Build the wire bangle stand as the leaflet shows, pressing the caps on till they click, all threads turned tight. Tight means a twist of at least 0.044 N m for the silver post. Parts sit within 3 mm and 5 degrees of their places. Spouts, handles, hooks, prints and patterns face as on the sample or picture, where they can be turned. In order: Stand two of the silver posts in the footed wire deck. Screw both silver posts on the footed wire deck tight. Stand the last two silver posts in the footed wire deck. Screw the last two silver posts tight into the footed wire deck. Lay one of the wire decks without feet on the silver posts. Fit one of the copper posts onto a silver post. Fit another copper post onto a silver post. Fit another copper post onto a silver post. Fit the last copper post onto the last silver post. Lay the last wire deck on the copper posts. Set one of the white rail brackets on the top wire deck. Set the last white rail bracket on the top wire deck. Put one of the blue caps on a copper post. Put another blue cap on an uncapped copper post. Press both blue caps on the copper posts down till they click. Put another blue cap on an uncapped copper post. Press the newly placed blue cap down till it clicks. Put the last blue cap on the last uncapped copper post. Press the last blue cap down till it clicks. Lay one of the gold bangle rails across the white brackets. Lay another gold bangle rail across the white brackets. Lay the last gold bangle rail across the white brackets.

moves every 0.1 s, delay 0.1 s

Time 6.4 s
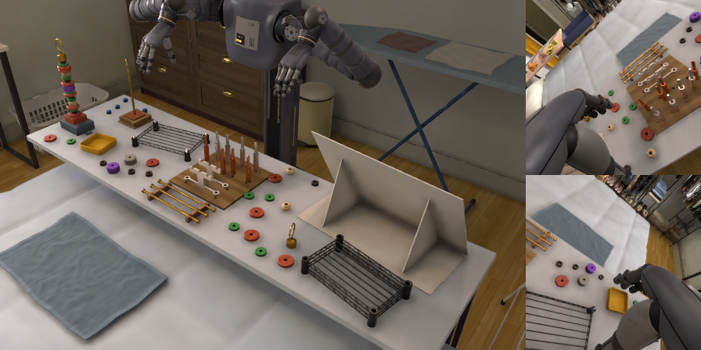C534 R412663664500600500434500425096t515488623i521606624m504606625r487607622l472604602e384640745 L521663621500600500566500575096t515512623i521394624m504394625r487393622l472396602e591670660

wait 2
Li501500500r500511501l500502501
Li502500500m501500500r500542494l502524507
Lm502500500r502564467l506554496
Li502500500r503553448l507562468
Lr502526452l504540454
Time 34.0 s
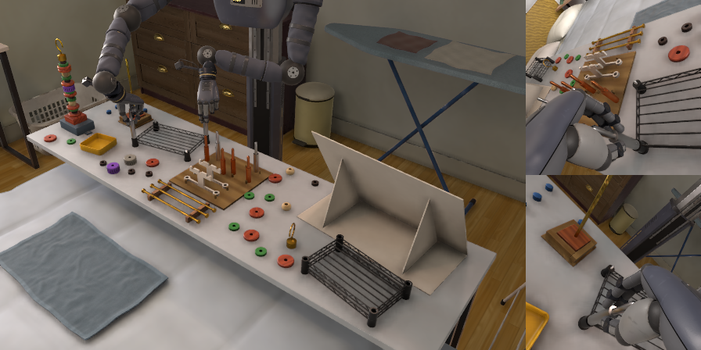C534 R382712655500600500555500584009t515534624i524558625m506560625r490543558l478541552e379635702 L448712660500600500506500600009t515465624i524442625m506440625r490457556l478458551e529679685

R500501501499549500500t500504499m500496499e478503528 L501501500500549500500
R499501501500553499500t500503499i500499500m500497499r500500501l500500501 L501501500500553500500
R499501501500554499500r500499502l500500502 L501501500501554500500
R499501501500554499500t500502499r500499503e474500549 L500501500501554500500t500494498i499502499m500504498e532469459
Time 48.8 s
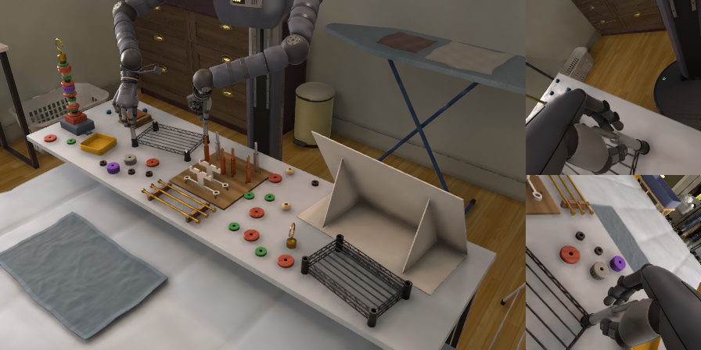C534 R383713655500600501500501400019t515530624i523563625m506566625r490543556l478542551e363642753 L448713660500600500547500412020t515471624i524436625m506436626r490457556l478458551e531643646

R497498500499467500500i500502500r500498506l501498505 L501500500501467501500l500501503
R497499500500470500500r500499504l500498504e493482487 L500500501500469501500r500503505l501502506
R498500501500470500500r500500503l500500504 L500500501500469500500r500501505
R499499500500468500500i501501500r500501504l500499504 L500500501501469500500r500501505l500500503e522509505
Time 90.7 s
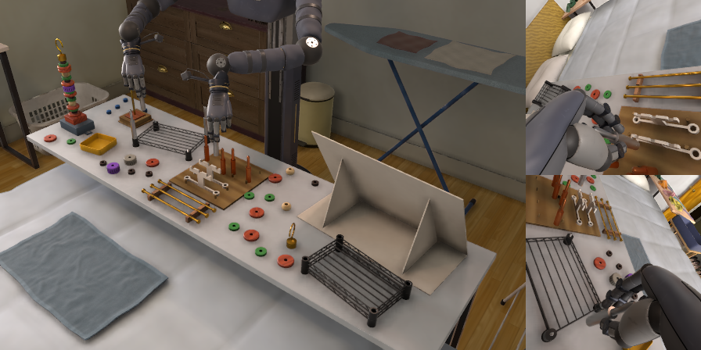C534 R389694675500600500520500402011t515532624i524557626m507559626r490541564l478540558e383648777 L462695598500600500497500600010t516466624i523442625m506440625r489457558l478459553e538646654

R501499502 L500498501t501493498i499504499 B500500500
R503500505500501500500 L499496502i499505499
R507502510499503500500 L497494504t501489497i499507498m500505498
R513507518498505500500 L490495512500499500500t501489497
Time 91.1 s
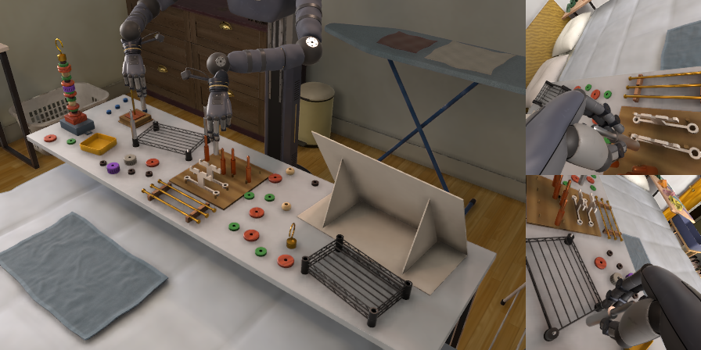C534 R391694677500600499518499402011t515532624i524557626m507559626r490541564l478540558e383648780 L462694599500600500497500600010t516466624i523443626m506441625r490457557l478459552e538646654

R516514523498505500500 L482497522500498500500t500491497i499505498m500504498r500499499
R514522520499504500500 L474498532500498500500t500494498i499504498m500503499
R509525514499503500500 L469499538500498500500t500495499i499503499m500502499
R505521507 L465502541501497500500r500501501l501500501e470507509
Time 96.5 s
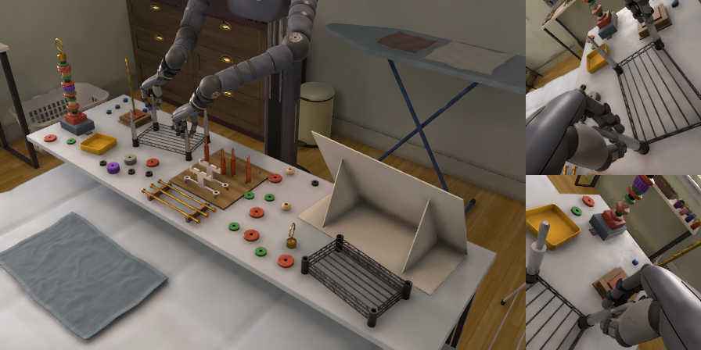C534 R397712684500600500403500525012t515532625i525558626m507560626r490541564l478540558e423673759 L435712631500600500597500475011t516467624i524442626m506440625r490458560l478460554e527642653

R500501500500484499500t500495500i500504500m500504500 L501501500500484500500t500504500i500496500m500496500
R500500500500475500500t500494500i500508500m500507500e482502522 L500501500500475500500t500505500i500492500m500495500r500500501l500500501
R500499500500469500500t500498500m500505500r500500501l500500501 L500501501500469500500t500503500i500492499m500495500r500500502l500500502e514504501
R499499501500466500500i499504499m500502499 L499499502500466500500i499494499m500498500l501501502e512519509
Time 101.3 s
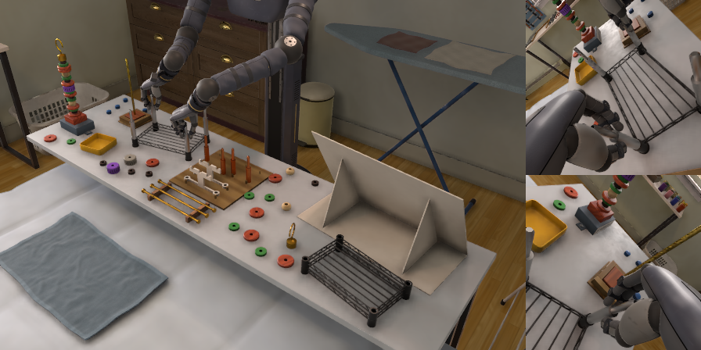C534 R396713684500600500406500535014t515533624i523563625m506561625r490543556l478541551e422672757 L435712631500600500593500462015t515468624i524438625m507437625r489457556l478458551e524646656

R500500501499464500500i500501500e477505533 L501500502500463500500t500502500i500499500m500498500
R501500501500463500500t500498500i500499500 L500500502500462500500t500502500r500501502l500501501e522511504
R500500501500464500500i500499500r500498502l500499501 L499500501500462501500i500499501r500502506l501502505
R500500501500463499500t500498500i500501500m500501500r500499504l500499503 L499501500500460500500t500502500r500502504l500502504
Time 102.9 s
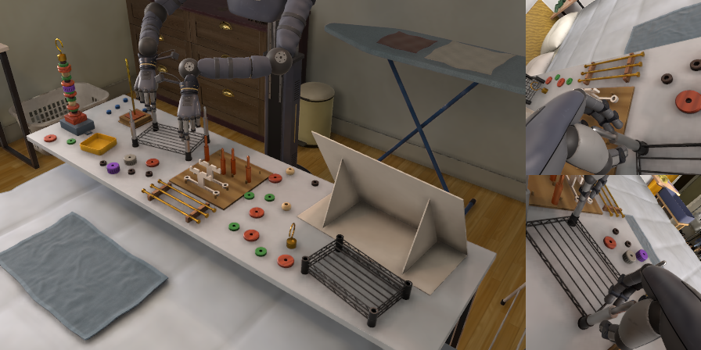C534 R396713685500600500499500400022t514528624i523565625m506566625r490540566l479539560e388657788 L434713631500600500498500600022t515472624i524435626m507435625r490460566l479461559e514663672

Rt501504500i500496500m500496500 Lt500496500i500506500m500505500
R500500500500501500500 L500500500500502500500
R500500500500504500500m500496500 L501500500500504500500t500496500
R501499500500509500500t500501500m500499500 L502500500500509500500t500499500
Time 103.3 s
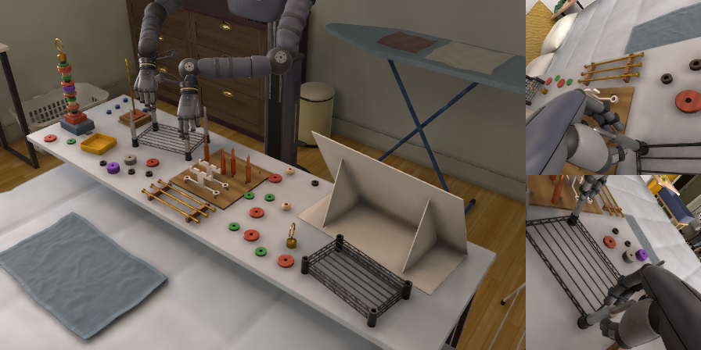C534 R396713685500600500496500400015t515532624i523562625m506562625r490540566l479539560e388657788 L434712631500600499501501600014t515468624i524440626m507439625r490460566l479461559e515663672

R501500500500518500500t501507498i500497499m500497499r500500499l500500499 L502500500500518500500t501489497i499506498m499506498r500500498l500499499
R501500499500531500500t500500501i500499500m500499500r500500501e516517496 L501500500500532500500t502480493i498511496m499510496r500500497l500500497e528495485
R501500499500542500500t501507498i500497499m500496499r500500499 L501500500500542500500t502478492i498512496m499511495l501500497
R501500499500546500500t502522491i498489496m500490495r500500498l500500498 L502500500501546500500t501481493r500500497l501500497
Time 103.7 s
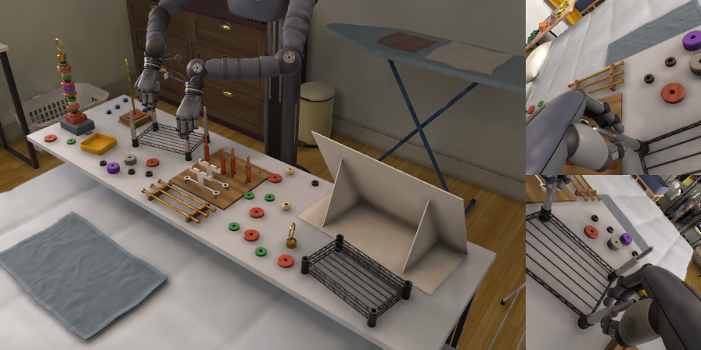C534 R396713685500600500456500410012t515533624i523560625m506560625r490540566l479539559e395664787 L434713631500600499542500591008t516465624i524443625m506441625r490460564l479461557e525661667

R501500499501547500500t505535482i497483493m499484491r500500497l500500497 L502500500501547500500t500484494i498509497m500508496r500500497l501499497
R501500499501547501500t504530485i498485494m499485492r500500497l501500497e532518469 L501500500500547500500t499487496i498507498m500506498
R501499499501545501500t504528487m499485493r500500497 L501500500500546500500t499491497i499505498m500505498r500500497l500500498
R500499500500541501500t503526488i498487495m500486493r500500497l501501498 L501500500501542500500t499494498i499504498m500503498r500499497l500500498
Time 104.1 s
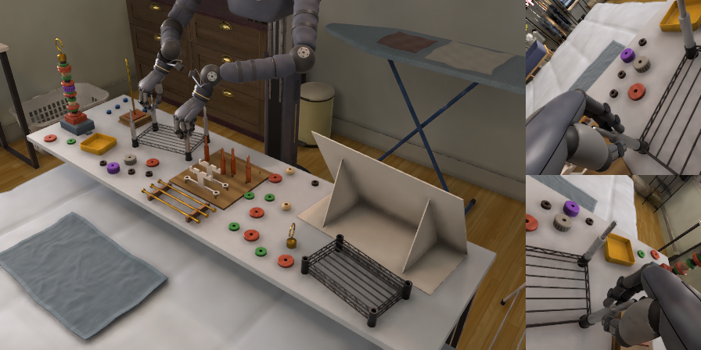C534 R397713684500600500413500450007t515537623i524559624m505559624r490540563l479539556e405671779 L435713631501600499586500552009t516465624i523442625m506441625r490460561l479460554e533656661

R500499500500538500500t503523490i497488496m500487494r500500497l500500498 L501501499501538500500t499497499i500503499m500502499l500500498e497478486
R500500500501537500500t502519493i497491497m500490496r500500497l500500498 L501501499500536500500t499498499i500502499l500499499
R500500500501537500500t502516494i498492497m500492496l500500498 L501500499500537500500t499495499i499503499m500503499r500499499
R500500500501535500500t501513495i499493497m500493497r500501497l500501498e519494468 L501500499501536501500t499491497i499506498m500506498r500499499
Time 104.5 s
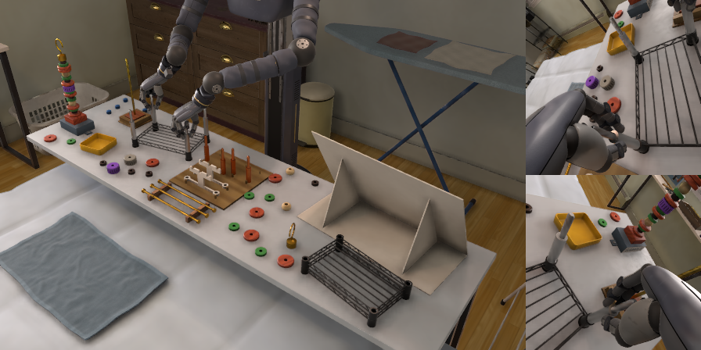C534 R396713684500600499401500511008t516536623i523559625m506559624r491540559l479539554e419673762 L435713631501600499600499491010t516466624i524442625m506440625r490459558l478460553e530647655

R501500500501530500500t501511496i499495498m500495498l500501498 L500500499501532501500t500488497i498507498l500499499
R501500500501523500500m500494498 L500500500500524500500m499507497r500499498
R501500501500513500500t501513496i499494498m500493497r499501499l500501499 L500499500500513500500t499489497
Rt501516494i498491497m500491496 Lt499491497i499505498m500505498
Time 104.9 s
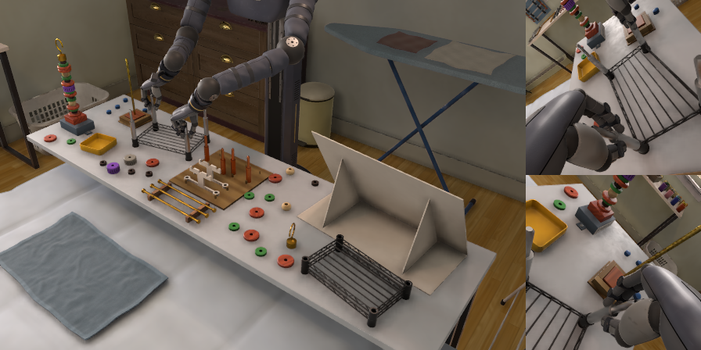C534 R397713684500600500410500543009t516535623i524560625m506560625r491541557l479540552e424671754 L435713631500600500591500459009t516466624i523442625m506441625r490458557l478459552e523646656

Rt501518493i498490497r499501499l500501499 L500500500500501500500t499494498i499504499m500503499
Ri498491497m499491496r500502499 Lt499497499i500503499m500502499
Lr500500501
Rt501512496i499494498m499494497r500501500 Lt499498499i500502499m500501499
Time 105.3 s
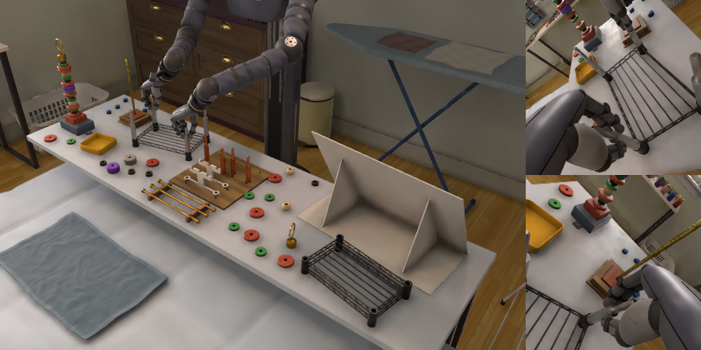C534 R397713684500600500410500545008t516536623i523559625m506559625r490542556l478542551e425671753 L435713631500600500590500457010t516466624i524442625m506441625r490458556l478459551e522646656

R500500500500499500500t500503499i500499499m501499499r500499500 L500500500500499500500t500499500i499500500m500501500r499500500
R499500500500496500500t500499500i500501500m501501500 L501500500500496500500t500501500i499499500m500499500r500500499
R499500500500491500500t500497500i500503500m501503500r500499500 L501500500500491500500t500502500i500497500m500498500
R499499500500484500500t500497500i500504500m500504500 L501500499500484500500t500503500i500496500m500496500
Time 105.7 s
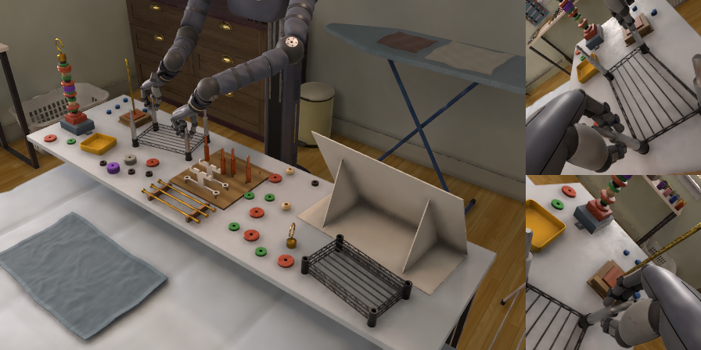C534 R396713684500600500408500539012t516533624i524561625m507561625r490542556l478542551e424671755 L435713631500600500593500463013t516468624i523440625m506439625r490458556l478459551e524647656

R499499500500473500500i500503500m500503500 L500501499500473499500t500504500i500496500m500496500
R500500500500464500500i500501500e477505532 L500501501500465499500t500502500i500497500e525507501
R500500501500461500500 L500500502500462500500t500501500i500498500e522513506
R500500501500462499500t500499500i500501500m500501500r500499503l500500502 L499499502500461501500
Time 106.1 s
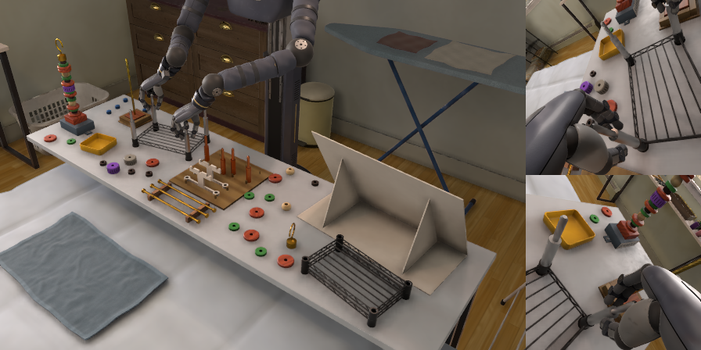C534 R396713684499600500400499493017t516531623i524563625m507563625r490542556l478542551e415673767 L435713631501600500600499508020t515471624i524436625m506435625r490458556l478459551e533650656

R500500501500461499500t500498500r500499504l500500503 L499499501500460501500t500501500i500498500r500501504l500501501
R500500500499458499500 L499500500500458500500l501502506
R500500500499456500500t500498501i500501501m500501501r500500504l501498505e468487533 L499500500500456500500m500499500r500502507
R500500501499455500500r500500504 L499499499499454500500l500501503
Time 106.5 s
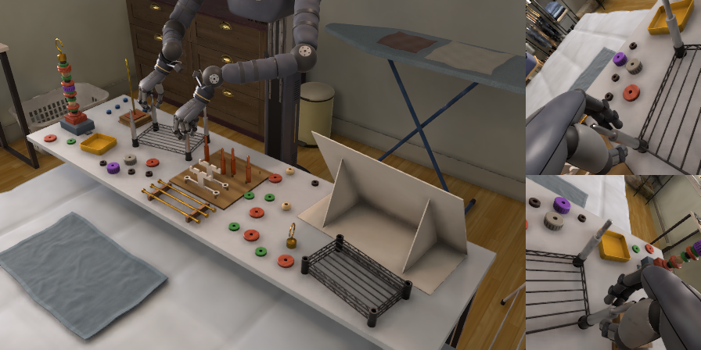C534 R397713684499600501422500437020t515529624i524565625m507565625r490541560l478541554e404670780 L435713631500600501578499563022t515471624i524434625m506435625r490459561l479461556e533657661

R499499501499455499500r500500504l500499503 L499500499499453500500r500501505l500500502
R499499500499454499500t500499500r500499503l500500502 L499501500500453500500r500500502l500500502
R499500499500458499500r500500502l500500502 L500501500500457499500r500500502
R499499499500467499500i500501500r500500502 L500500500500466499500
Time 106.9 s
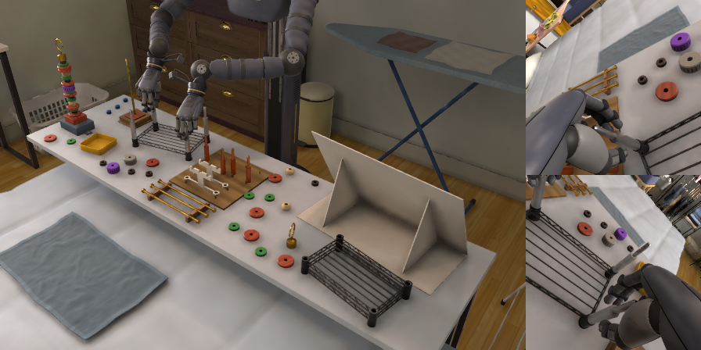C534 R397713685499600501477500403022t515528624i524565626m507565626r490540565l478540558e391661788 L435713631499600500523500597022t515471624i524434625m506434625r490460565l478461558e521663670

R499498499499478499500 L500500500500477499500l500500501
L501501500500489499500
R500500500500497500500l500499501
L501500501
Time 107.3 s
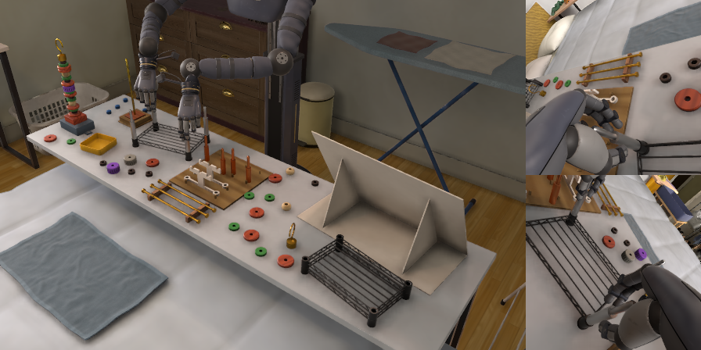C534 R396713685500600500497500400022t515528624i524566626m507565626r490540566l478540559e388657788 L435713631500600500502500600022t515471624i524434625m506434625r490460566l478461559e515663673

hold
R500500500500501500500t500504500i500494500m500494500 Lt500496500i500505500m500505500
R500500500500502500500 L499500500500501500500
R501500500500504500500 L500500500500504500500i500505500
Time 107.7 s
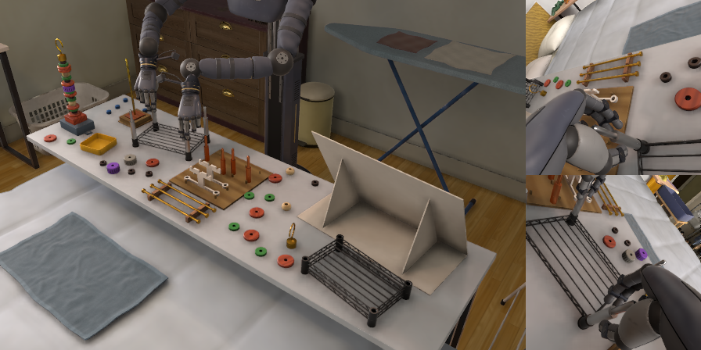C534 R396713685500600500496500400016t515530624i524562626m507561626r490540566l478539560e388657788 L435713631500600500502500600016t515469624i524438626m506438625r490460566l478461559e515663673

R501499500500509500500m500499499 L500500500500510500500t500499500i500501500m501500500
R501500500500519500500t500506498i499496498m499496498r500500499l501501499 L501500500500520500500t500492498i499505499m500504499r500500499l501500499e519497490
R501500500500533500500t501513496i499493498m499492497r500500497l501500497 L501500500500533500500t502479492i498511496m500510495r500500497l501500498
R501500500500543500500m499493497l501501497e524523490 L501500500500543500500t503469485i497516493m499516492l501500497
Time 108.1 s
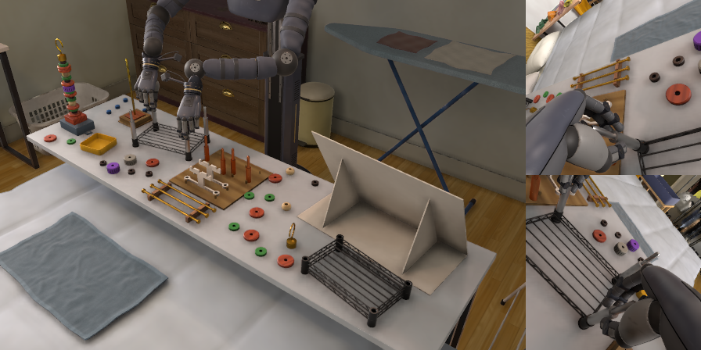C534 R397713685500600500468500405010t515534623i523558625m506560625r490540565l479539559e393662788 L434713631500600500531500595010t516466623i523441625m506440625r490460565l479461558e523662669

R501500500500546500500t501514496i499493498m500491497r500500497 L501500500500547500500t503472487i498514494m499513493r500500497
R501500499500546501500t501515495i499493497m500491496r500500497l501500497 L501499499500548501500t502475489i498513495m499513494r500500497l501500498
R500500499501546501500t502517494i498492497m500489495l500500498 L501499500501547500500t502476490r500500497l500500498
R500500500501544500500r500500497l500500498 L501499499501545500500t501480492i498510496m500510495r500500497l500500498e509475480
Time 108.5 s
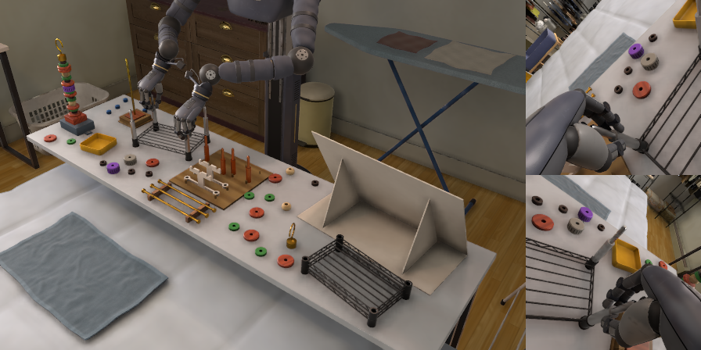C534 R397713684500600499421500439009t515534623i524557625m506559625r490540562l479539556e402669782 L435713632500600499580500561007t516464623i524442625m505441624r491460562l479461556e532658663

R500500500501540500500t501516495m499490496r500500497l500500498 L500500499501541501500t500484494i498509497m500509497r500500497l500500498
R501500500501537501500t501513496i499494498m499492497l500501498e523502468 L500500499500537501500t500487495i499507497m500507497l500499498e494481488
R501500500501536501500t501511496i499495498r500501497l500501498 L500499499500537500500t499489496i499506498m500506498r500499498l500499498
R500500500501536500500t500509497m500493497l500501498 L500500499500538500500t499490497m500505498l500499498
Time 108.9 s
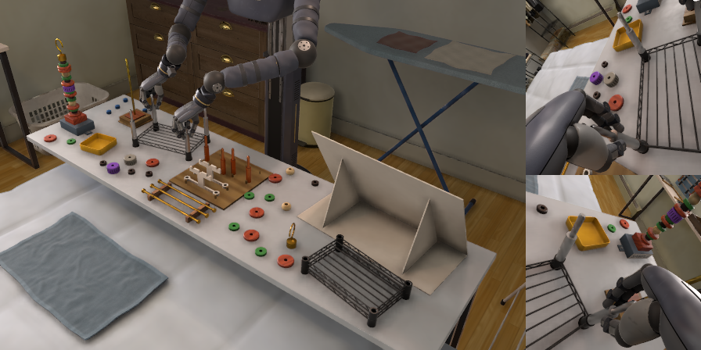C534 R397713684500600500400500499009t516534624i523558625m506559625r490540558l479540553e416673766 L435713631501600499600499499008t517464623i524441625m505441625r491460558l479460553e532648656

R500500500500535500500t500506498i500497499m500495498 L500499499501537500500r499499498
R501500500500531500500t500507498m500495498r499501499l500501499 L500499500501532500500t499489497r499499499l500499499
R501500500501524500500t500508498m499494498l500501499 L500499500500524500500l500499499
R501500500501512500500i499496499r499501499 L500499500500513500500
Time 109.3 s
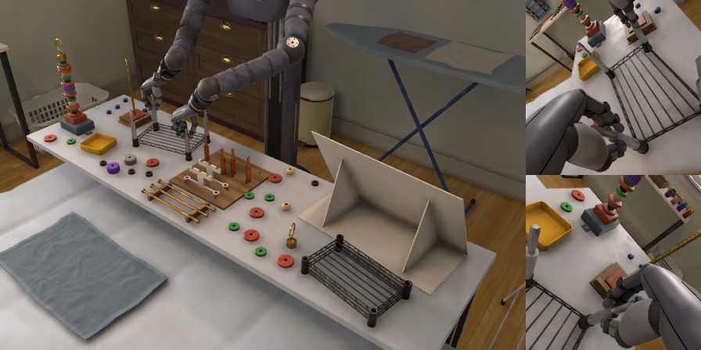C534 R397713684500600500410500543009t515534624i524558625m506559625r490542557l478541551e425671754 L435713631500600500589500455009t516465624i524442625m505441625r490459557l478459551e521646656

Rm500494497r500502499 Lt498489496r500498499
R500500500500500500500t500507498 Lt498490496
Rt500506498i499497499 Lt498491497i499506498
Rt499505498m500495498
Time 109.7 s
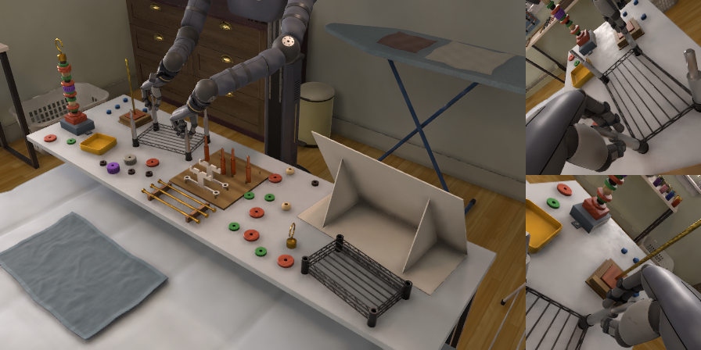C534 R397713684500600500411500546009t515534624i524557625m507559625r490543556l478542551e425670753 L435713631500600500588500452009t516465623i524442625m505441625r490457556l478459551e519646657

Rt500504499i500499500m500497499 Lt499494498i499504499m500503499
R501500500500499500500t500501500m500499500 L500500500500499500500t500498500i500501500m500501500
R501500500500496500500t500499500i500501500m500501500 L500500500500496500500t500501500i500499500m500499500
R501500500500491500500t500498500i500502500m500502500 L500500500500491500500t500502500i500497500m500497500
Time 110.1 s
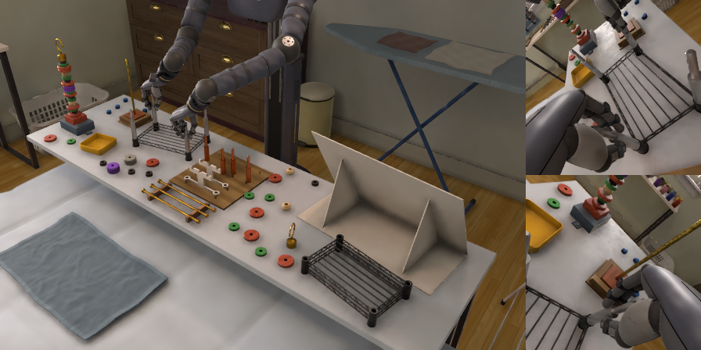C534 R397713684500600500410500543011t516533624i524558625m507560626r490543556l478542551e425671754 L435713631500600500589500454011t516467624i524441625m505440625r490457556l478459551e520646657

R500500500500485500500t500496500i500504500m500503500 L501500500500484500500t500503500i500496500m500496500
R500500501500474500500t500496500i500504500m500504500e483506524 L501500500500473500500i500496500
R500500501499466500500t500498500 L500500501500465500500m500498500
R500500501499463500500i500503500m500504500r500499501l500499501 L500500502500462501500t500501500i500498500m500498500r500501502l500501501
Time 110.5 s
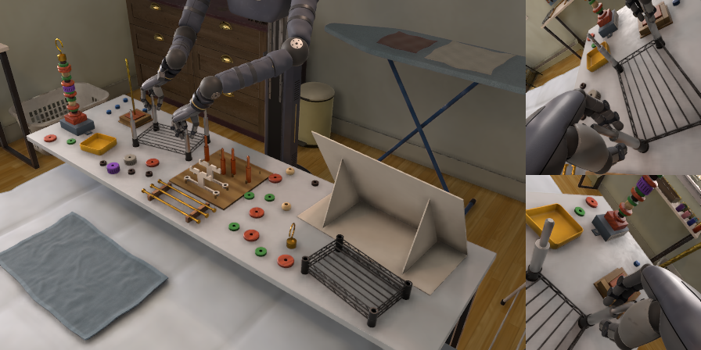C534 R397713684500600500401500516019t515529624i524562625m507563626r490543556l478542551e421672759 L435713631501600500598499482017t515469624i524437625m506437625r490457556l478459551e527647656

R500500501500464499500m500502499r500499502 L499499502500462501500t500501500r500502503
R500500501500464499500t500499501i500502500m500501500r500498506l501498505e474497530 L499500501500462500500t500502500i500498500r500503504l501502505
R500499500499462500500r500499504l501499504 L499500500500460500500m501499500r500501505l500500504e502517511
R499500500499461500500r500499507l501498504 L500500500500458500500l500501503
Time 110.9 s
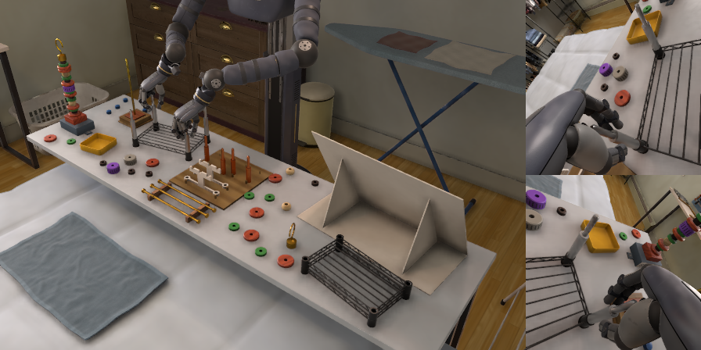C534 R397713684500600500410500456022t515528625i524565625m507566626r490541560l479540555e408672776 L435713631500600500590500543021t515471624i524435625m506435625r490460560l478460555e534652657

R499500501500458500500r500499505l501498503 L499500500500455500500t500501500r500500503l500500502
R500499501500456499500l501499503 L499500499500452500500r500500502
R499499500499455499500l500500502e467476522 L499500500500451500500r500500502l500500503
R498500500499455499500r500500501 L500501500500452499500r500500502l500500502
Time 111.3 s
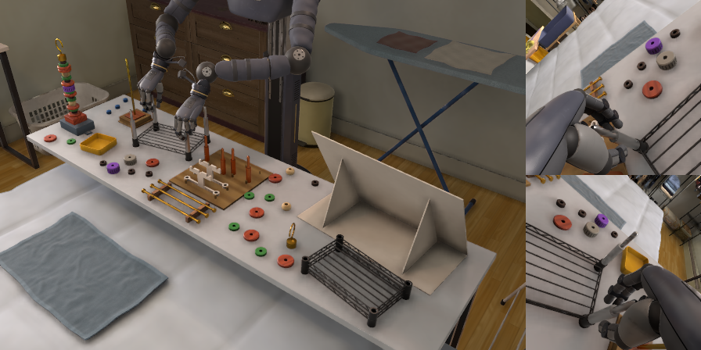C534 R397713685500600500454500411022t515528625i524565625m507566626r490540565l479538558e396665786 L435713631499600500544500590022t515471624i524434625m506434625r490460564l478460557e526660666

R498500500499462499500l500501501 L500501500500460499500r500500502e465505516
R498499500499472499500 L500501500500470499500r500500502l501500501
R499498499500484500500 L501500499499483499500
R500499499500494500500l500500501 L501500500
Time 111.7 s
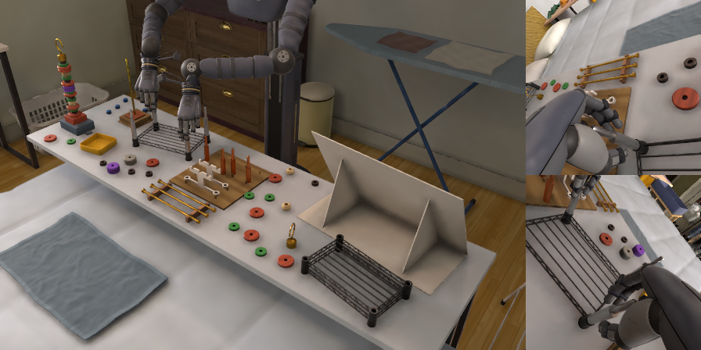C534 R397713685500600500495500400022t515528625i524565625m507566626r490540566l479539559e388657788 L434713631500600500501500600022t515471624i524434625m506434625r490460566l479461559e515662671

hold
hold
R500500500500501500500t500505500i500497500m500496500 Lt500498500i500502500m500503500
R500500500500503500500t500506500i500495500m500494500 L500500500501502500500t500497500i500504500m500505500
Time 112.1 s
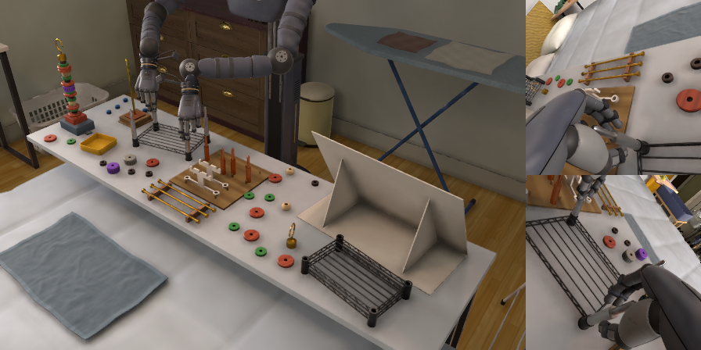C534 R397713685500600500496500400021t515529625i524565625m507565626r490540566l479539560e388657788 L435713631500600499500501600021t515471624i524435625m506435625r490460566l479461559e515662671

R500500500500507500500 L500500500501508500500
R501500500500514500500t500506499m499497499 L501500500500515500500t500497500i500504500m500504500
R501500500500527500500t500502499i500498500 L501500500500528500500t500497500m500502500
R501500499500539500500i500499500 L501500500500540500500t500497499m500502499e534492482
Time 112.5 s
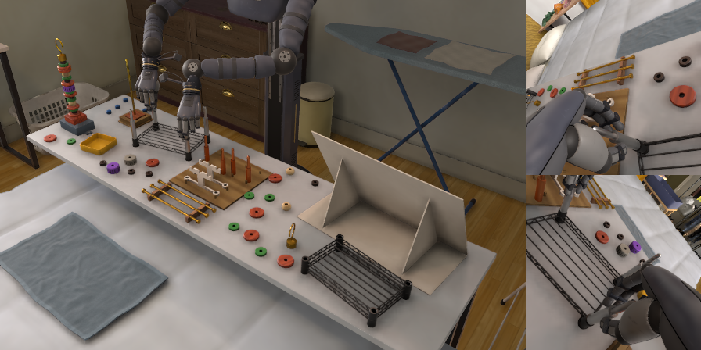C534 R397713685500600500474500404012t515534625i524560625m506561625r490540566l479539560e391661788 L435713631500600500523500597013t516468624i524439625m506440625r490460566l479461559e521661668

R501500499500546500500 L501500500500547500500t501485495i498507497m499508496r500500498l500500499
R501500499501547501500m500499500 L501500500500548500500t502476490i498512495m499513494r500500497l500500497
R500500499501546501500m501498500e531518471 L501500500501547501500t502474489i498513495m499514494
R500500499500545501500t500502500 L500499500501546501500t502472487i498514495m499514493r500500497
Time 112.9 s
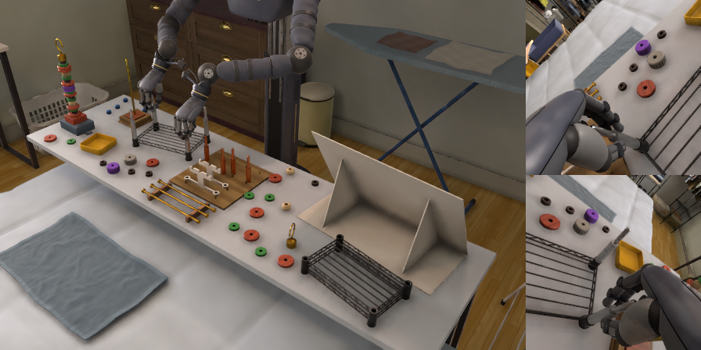C534 R397713685501600500420500440012t515533624i524560625m506560625r490540566l479539560e404670780 L435713631501600500580500560008t516464623i524442624m506441624r490460564l479460557e533655660

R500500499500542501500 L500499500501543501500t502474488i497513495r500500497l501499498
R500500499501538500500t501503500 L500499500500539500500t502475489m500515493l501499498
R500500499501536500500 L500499499500537500500t502480492i498510496m501512495r500500497l501499498e490484491
R500500500501536500500 L500499499500537500500t501483494i498508497m501510496l500500498
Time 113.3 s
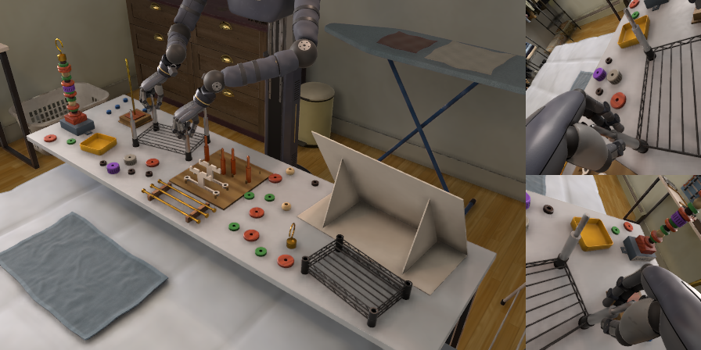C534 R397713684500600500401500487012t514533625i524560625m507560626r490540566l479539560e414673770 L435713631501600499599500513007t516464623i524442624m505441625r490460561l479460555e534649656

R500500500501536500500t502503499e520494467 L500499500501537500500t500486495i498507498m500508497r500499497l500500498
R500500499501533500500m499498499 L500499501501534500500t499489497i498505499m500507498l500500498
R500500499500528501500 L500500500500529501500t499492498i499504499m500506498r500499498l500499498
R500500500500518501500t501503499 L500499500500519501500t499493498m500505498r499499498
